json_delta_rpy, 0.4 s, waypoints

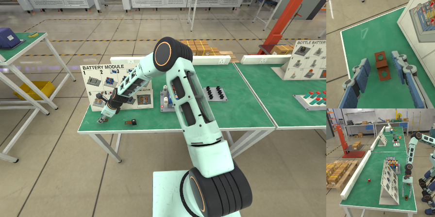R 460 502 834, 9 64 -77, 99 -13 1, 48. Base. Camera -4 132 1489, 62 -3 -78, -4 -100 0

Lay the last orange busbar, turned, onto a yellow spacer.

{"arm": {"position": {"x": -0.5, "y": 0.1, "z": -7.8}, "rotation": {"roll": 0.0, "pitch": -0.1, "yaw": 0.0}}, "base": {"forward": 0.1, "left": -0.1, "turn_left": 0.0}}
